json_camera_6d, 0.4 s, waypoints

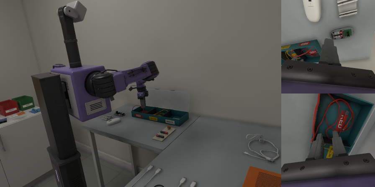R 21 90 1468, 12 91 39, 21 -40 89, 24. L -219 43 1494, 33 91 26, -39 -13 91, 0. Base. Camera 573, -12 -96 -26
{"right": {"position": [0.021, 0.090, 1.468], "rotation": [-0.971, 0.023, 0.240, 0.211, -0.404, 0.890], "gripper": 0.024}, "left": {"position": [-0.219, 0.043, 1.494], "rotation": [-0.862, 0.401, -0.309, -0.386, -0.125, 0.914], "gripper": 0.000}, "base": [0.000, 0.000, 0.000]}

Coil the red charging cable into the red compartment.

{"right": {"position": [-0.016, 0.052, 1.460], "rotation": [-0.861, -0.079, 0.502, 0.471, -0.494, 0.731], "gripper": 0.024}, "left": {"position": [-0.220, 0.043, 1.494], "rotation": [-0.862, 0.401, -0.309, -0.386, -0.125, 0.914], "gripper": 0.000}, "base": [0.000, 0.000, 0.000]}
